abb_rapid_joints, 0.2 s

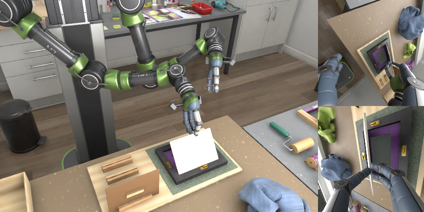R joints -66 38 62 -66 -68 -112, 509 337 128, 53 -1 -85, -85 -8 -52, 0, tips 0 -8 144, 12 7 146, -12 7 146. L joints 70 6 124 79 -106 128, 365 491 204, 48 -22 -85, 77 -36 53, 126, tips 0 75 145, 12 -74 147, -12 -74 147. Torso joints 550. Base. Camera 1157 -65 809, -75 29 -60, 35 94 1
T_ROB_R: MoveAbsJ [-65.6,38.3,61.6,-65.6,-68.2,-111.9], vmax, fine, tool0;
T_ROB_R: g_MoveTo 0.0;
T_ROB_R: Set_thumb [0.0,-8.2,144.1];
T_ROB_R: Set_index [11.5,6.9,146.3];
T_ROB_R: Set_middle [-11.5,6.9,146.0];
T_ROB_L: MoveAbsJ [70.4,6.3,124.4,79.2,-105.6,128.2], vmax, fine, tool0;
T_ROB_L: g_MoveTo 126.1;
T_ROB_L: Set_thumb [0.0,75.2,145.4];
T_ROB_L: Set_index [11.5,-74.1,146.5];
T_ROB_L: Set_middle [-11.5,-74.1,146.5];
Set_torso [549.9];
Set_base [0.0,0.0,0.0];

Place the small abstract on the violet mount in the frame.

T_ROB_R: MoveAbsJ [-65.0,36.1,65.4,-61.8,-66.7,-113.0], vmax, fine, tool0;
T_ROB_R: g_MoveTo 0.4;
T_ROB_R: Set_thumb [0.0,-9.8,144.1];
T_ROB_R: Set_index [11.5,8.4,146.3];
T_ROB_R: Set_middle [-11.5,8.5,146.0];
Set_base [0.1,0.1,0.0];
